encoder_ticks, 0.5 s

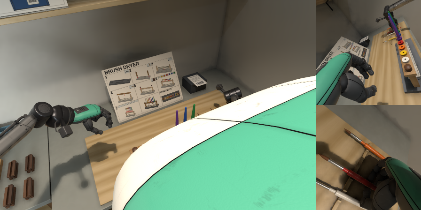R joints 38 22 11 46 -12 -78 71, 519 -528 11, 3 22 -97, -2 -97 -22, 11, tips 17 29 106, 18 65 108, 6 43 74, -10 40 66, -21 39 60. L joints 92 45 -99 80 136 -46 -56, 554 98 250, 2 -27 -96, -35 90 -26, 22, tips 15 -28 124, 24 -65 125, 7 -65 125, -10 -40 66, -21 -39 60. Torso joints 362. Base. Camera 41 96 763, 69 -30 -66, -43 -90 -5
2483,2299,2178,2577,1910,1164,2861,11,17,29,106,18,65,108,6,43,74,-10,40,66,-21,39,60,3091,2563,916,2955,3598,1529,1416,22,15,-28,124,24,-65,125,7,-65,125,-10,-40,66,-21,-39,60,362,0,0,2048

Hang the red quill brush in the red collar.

2482,2298,2178,2578,1910,1164,2861,2,17,34,106,18,58,108,6,43,74,-10,40,66,-21,39,59,3091,2563,916,2955,3598,1529,1416,23,15,-28,125,24,-65,125,7,-65,125,-10,-40,66,-21,-39,60,362,0,0,2048
